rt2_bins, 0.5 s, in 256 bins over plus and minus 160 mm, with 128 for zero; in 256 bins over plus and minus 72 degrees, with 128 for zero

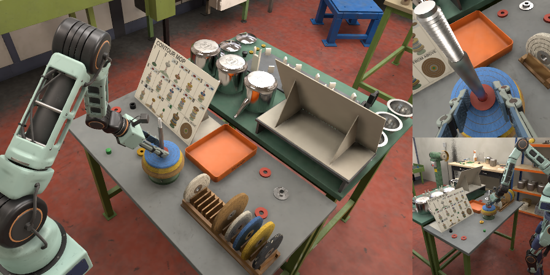R 543 94 142, 56 -31 -77, -49 -87 0, 44. Base. Camera -34 -514 1046, 57 40 -71, 61 -79 4

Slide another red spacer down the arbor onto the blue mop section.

0 128 128 128 128 128 128 142 128 128 128
